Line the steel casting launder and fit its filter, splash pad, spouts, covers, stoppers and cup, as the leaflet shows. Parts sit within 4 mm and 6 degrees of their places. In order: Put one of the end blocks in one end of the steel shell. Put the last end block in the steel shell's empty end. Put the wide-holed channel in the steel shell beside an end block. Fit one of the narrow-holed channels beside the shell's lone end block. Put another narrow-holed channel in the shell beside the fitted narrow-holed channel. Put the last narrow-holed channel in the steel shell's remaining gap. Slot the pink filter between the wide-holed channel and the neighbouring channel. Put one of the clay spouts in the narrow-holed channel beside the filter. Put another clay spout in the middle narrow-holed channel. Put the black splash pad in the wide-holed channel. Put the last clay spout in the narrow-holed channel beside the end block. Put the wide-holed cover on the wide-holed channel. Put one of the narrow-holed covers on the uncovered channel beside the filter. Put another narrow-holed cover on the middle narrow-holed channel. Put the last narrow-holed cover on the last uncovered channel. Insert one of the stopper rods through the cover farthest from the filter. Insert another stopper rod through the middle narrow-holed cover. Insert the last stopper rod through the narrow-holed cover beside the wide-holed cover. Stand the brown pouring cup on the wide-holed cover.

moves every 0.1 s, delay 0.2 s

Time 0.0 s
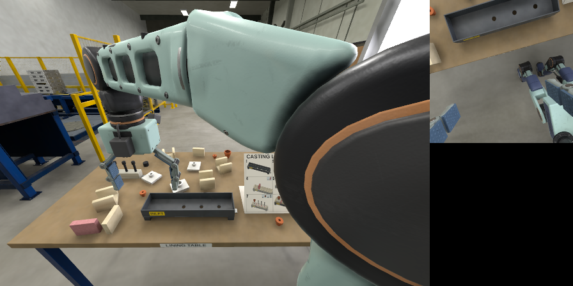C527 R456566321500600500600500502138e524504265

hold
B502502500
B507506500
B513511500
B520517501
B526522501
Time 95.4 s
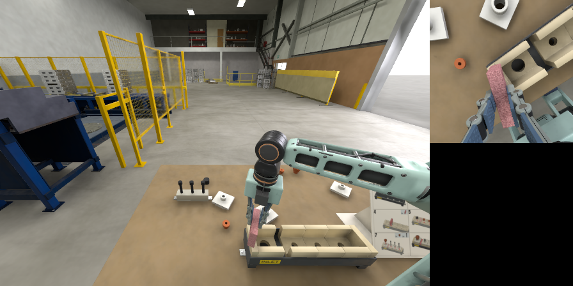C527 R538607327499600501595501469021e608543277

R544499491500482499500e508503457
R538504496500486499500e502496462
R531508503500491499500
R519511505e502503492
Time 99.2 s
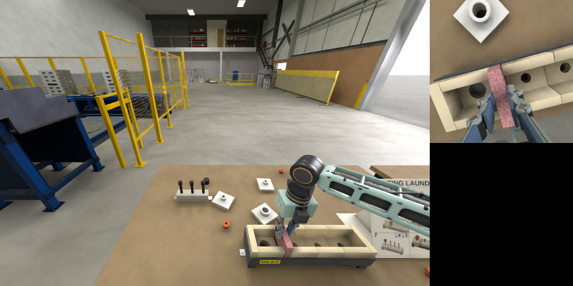C527 R563625327501600501600499501021e618554258

R500505500
R500505500
R500505500e501504502
R500505500e502505501
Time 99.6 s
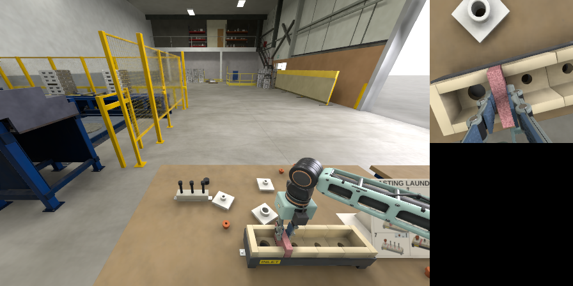C527 R563627327501600501600499501021e618555258

R500506500
R500506500
R500505500
R500504500
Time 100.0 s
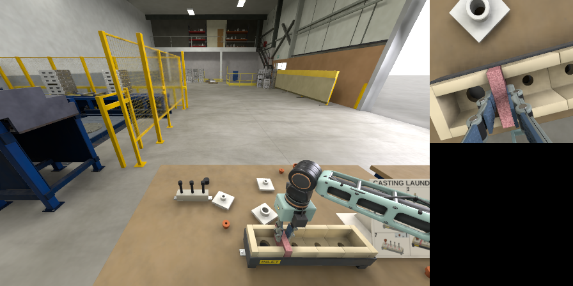C527 R563630327501600501600499501021e618556258

R500503500
hold
hold
R500500500
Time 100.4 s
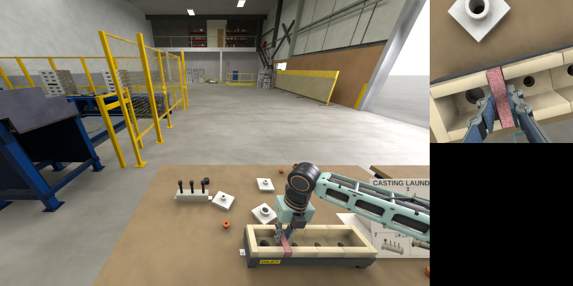C527 R563632327501600501600499501021e618556259

hold
hold
hold
R500500500500500500511
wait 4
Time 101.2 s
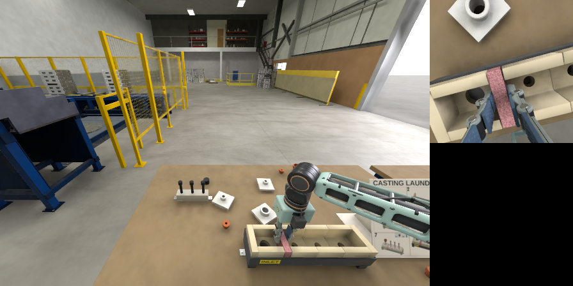C527 R563632327501600501600499501023e618556259

hold
Re497494499
Re489476494
Re479461491
Re473456490
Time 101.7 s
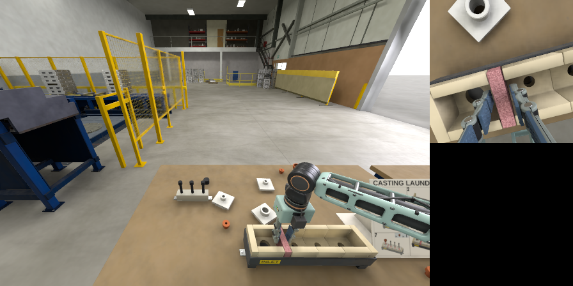C527 R563632327501600501600499501032e618555259

Re470457491
Re469460493
R500499500501501500500e467462495
Re465465497
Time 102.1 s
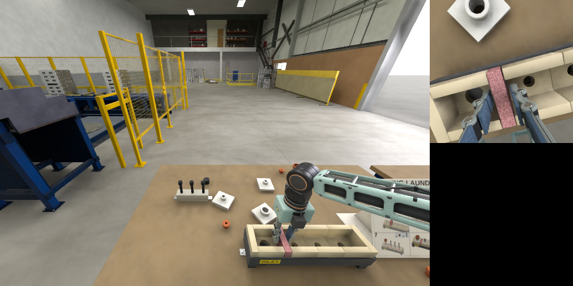C527 R563632327501600501600499501032e607537255

Re464468499
Re462471500
Re462475502
Re463477504
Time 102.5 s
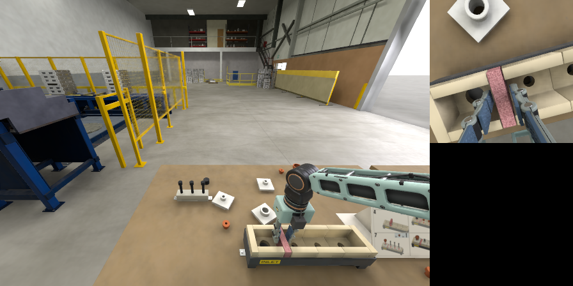C527 R563632327502600501600498501032e592522254

R501499501e463479505
Re463482506
Re463485507
R499500500e464488507
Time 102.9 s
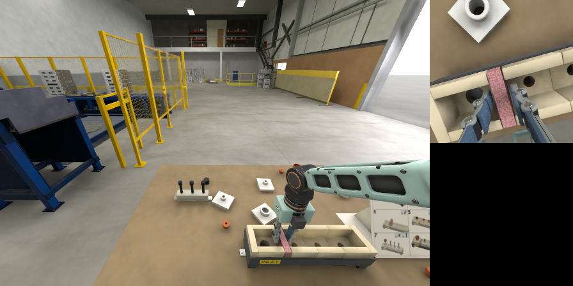C527 R563632327501600501600499501032e576512255

Re464489508
Re468491508
Re479495506
hold
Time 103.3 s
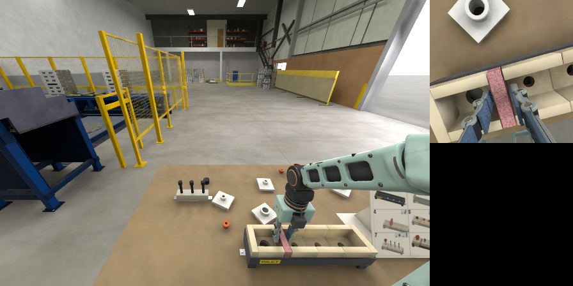C527 R563632327501600501600499501032e560506259

hold
R501488501
R498478502e492498486
R484476507500500500500e497499489
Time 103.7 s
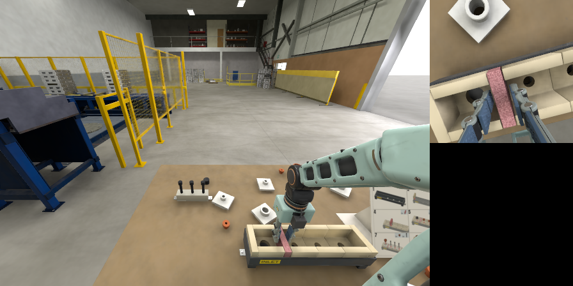C527 R563632327501600501600499501032e555505260

R469479515500500501526
R457488521
R452496524
R451499525
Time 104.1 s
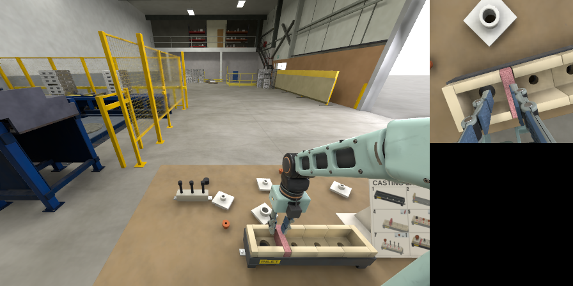C527 R556622331501600501600499501032e551504257

R450500526
R450501526
R451502525500499502500
R455508523
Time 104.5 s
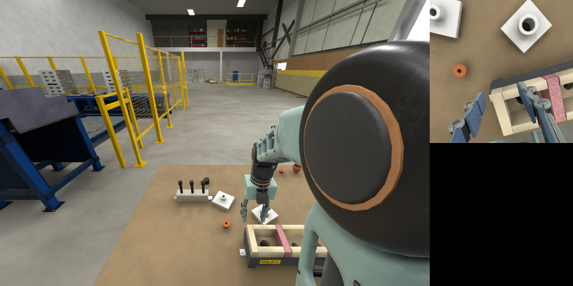C527 R536621341502600501600498500058e525504267

R462518520
R476532512e470516522
R492541504e478515522
R500536501
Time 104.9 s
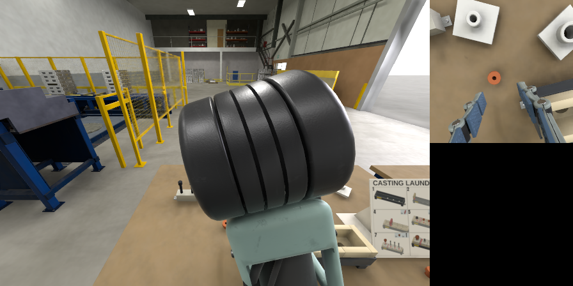C527 R516626351501600500600499501058e507510276

R501525500
R501511500
R501503500
R500500500
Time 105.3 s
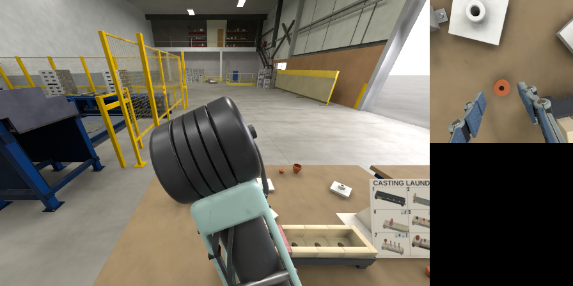C527 R514640352500600500600500501058e500515284

hold
R500501500
R500508500
R500516499500500500488
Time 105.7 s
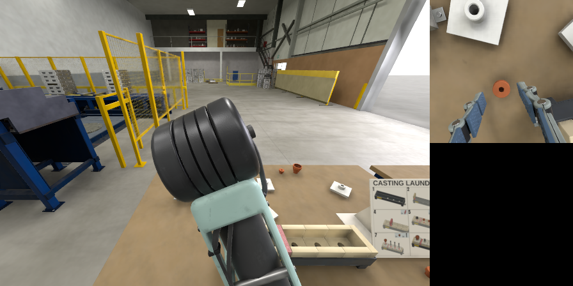C527 R514641352500600500600500501058e500516285

R500517500
R500514500
R501508500
hold
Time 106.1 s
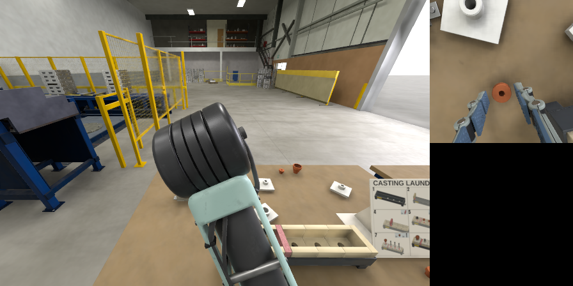C527 R514647352500600500600500501046e499518288

hold
R500500500500500500475
hold
hold
hold
